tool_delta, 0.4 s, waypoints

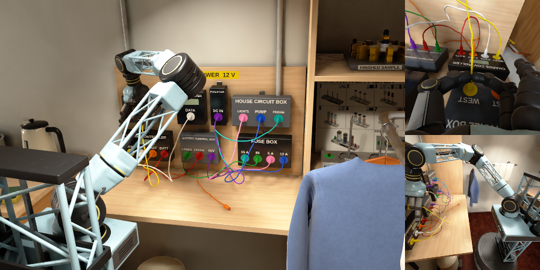R -289 548 1691, 11 97 20, -98 7 19, 0, tips 0 -13 159, 30 98 175, 0 7 161, -30 98 175. Base. Camera 836, -2 35 94, 100 5 0

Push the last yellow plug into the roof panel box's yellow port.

R489501502500500498500t500520486i500500500m500470477r500501500 B500500500
